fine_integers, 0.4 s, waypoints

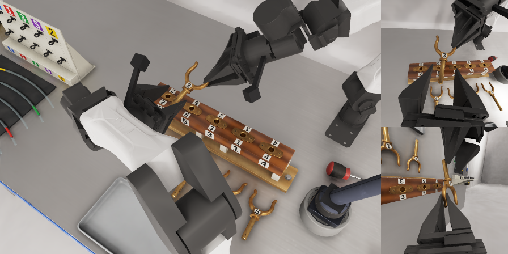R 335 -16 206, 74 40 -54, 47 27 84, 10. L 371 63 207, -9 -87 -48, -99 14 -7, 50. Camera 45 398 764, 37 -44 -82, -78 -62 -2
33461,-1640,20608,12083,20593,11130,976,37057,6265,20656,14173,-17032,9104,5029

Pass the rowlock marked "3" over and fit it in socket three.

33306,-1766,19008,7876,22005,8953,0,38385,10382,22256,15074,-17567,8861,5000
